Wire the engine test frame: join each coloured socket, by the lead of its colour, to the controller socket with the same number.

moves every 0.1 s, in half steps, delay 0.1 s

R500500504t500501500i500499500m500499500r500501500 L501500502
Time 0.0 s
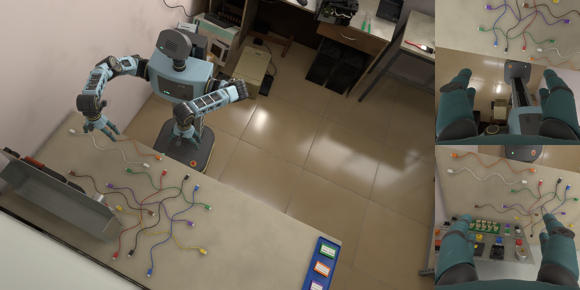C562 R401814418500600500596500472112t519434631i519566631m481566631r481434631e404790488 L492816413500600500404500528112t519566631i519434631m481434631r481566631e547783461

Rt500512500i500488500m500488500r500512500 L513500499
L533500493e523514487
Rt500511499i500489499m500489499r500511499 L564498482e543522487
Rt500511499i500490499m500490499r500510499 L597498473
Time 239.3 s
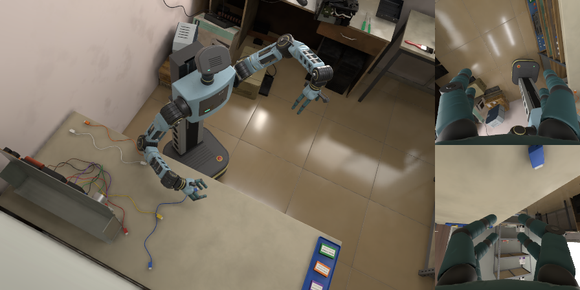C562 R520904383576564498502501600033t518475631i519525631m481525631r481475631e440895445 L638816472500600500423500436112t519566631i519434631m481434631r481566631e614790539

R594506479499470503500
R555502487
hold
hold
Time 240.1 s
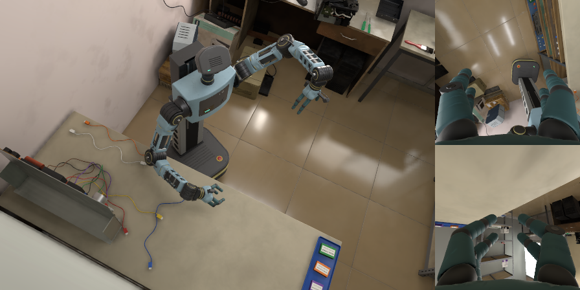C562 R539905379574566513482501598033t518475631i519525631m481525631r481475631e452893428 L638816472500600500423500436112t519566631i519434631m481434631r481566631e614790539

R499500503 B486494500
B472487499
B459481498
B451477498
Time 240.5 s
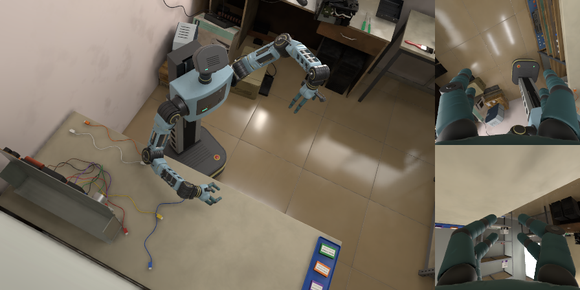C562 R532906382574566513482500598033t518475631i519525631m481525631r481475631e446894431 L632817475499600500423499436112t519566631i519434631m481434631r481566631e609790542

B447476499
B450477499
B458480499
B470486499
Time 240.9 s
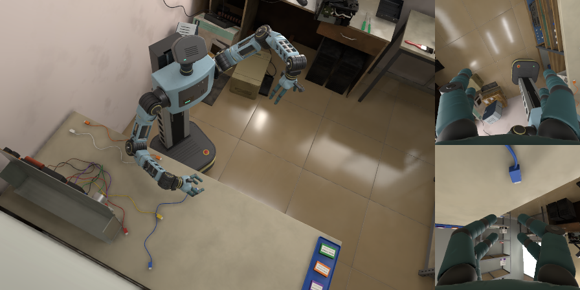C562 R509905393574566512483501599033t518475631i519525631m481525631r481475631e425894441 L608815486500600500423500437112t519566631i519434631m481434631r481566631e589790551

B484493499
hold
hold
hold
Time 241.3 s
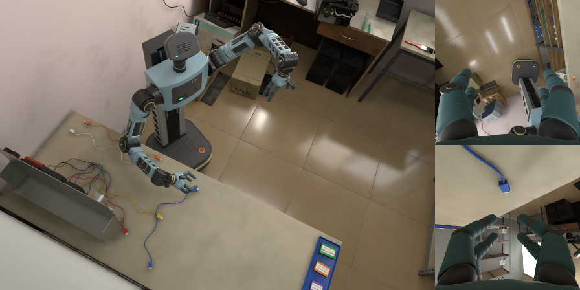C562 R503905396574566512483501599033t518475631i519525631m481525631r481475631e417894445 L603816488500600500422500437112t519566631i519434631m481434631r481566631e580790555

hold
hold
hold
hold
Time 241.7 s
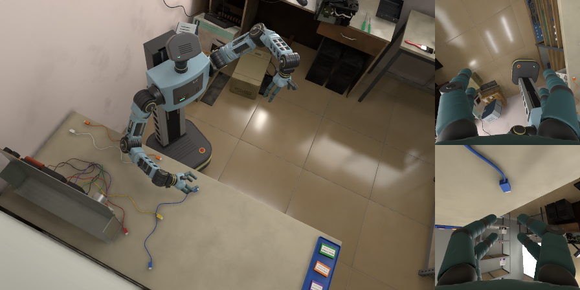C562 R504906396574566512483501599033t518475631i519525631m481525631r481475631e417894445 L603816488500600500422500437112t519566631i519434631m481434631r481566631e581790555

hold
R502516499501494497500
R503532498502488492500
R505556497503480489500
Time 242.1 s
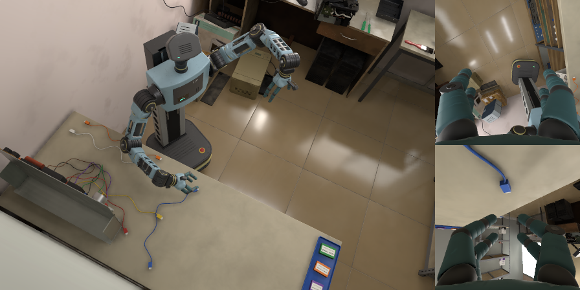C562 R504907395575565514481501598033t518475631i519525631m481525631r481475631e417894445 L604816488500600500422500437112t519566631i519434631m481434631r481566631e581790555

R510570497504476486500
R512572498504478486500
R513566499503484489500t500504500i500496500m500496500r500504500
R510552501502490495500
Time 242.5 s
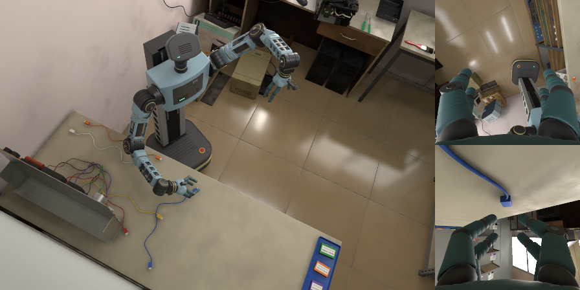C562 R506918395577559525469500595033t518476631i519525631m481525631r481476631e421895444 L604816488500600500422500437112t519566631i519434631m481434631r481566631e581790555

R509538504t500504500i500496500m500496500r500504500 L498498504
R505522504t500504500i500496500m500496500r500504500
Rt500504500i500496500m500496500r500504500
R500502500t500504500i500496500m500496500r500504500
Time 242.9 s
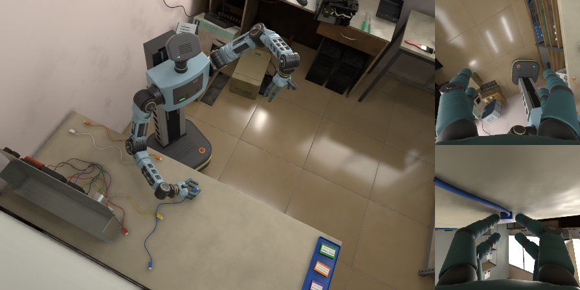C562 R507924395577557528466500594023t518481631i519520631m481520631r481481631e424895444 L604816488500600500422500437112t519566631i519434631m481434631r481566631e581790555

Rt500504500i500496500m500496500r500504500
Rt500504500i500495500m500496500r500504500
Rt500504500m500496500r500504500
Rt500504500i500494499m500496500r500504500
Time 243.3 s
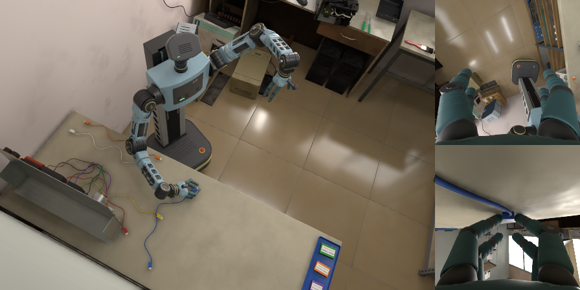C562 R507924395577557528466500594017t518486631i519519631m481515631r481485631e424895444 L604816488500600500422500437112t519566631i519434631m481434631r481566631e581790555

R500500500t500499500i500499499m500496500r500504500
Rm500496500r500504500
Rm500496500r500504500
Ri500499500m500496500r500504500
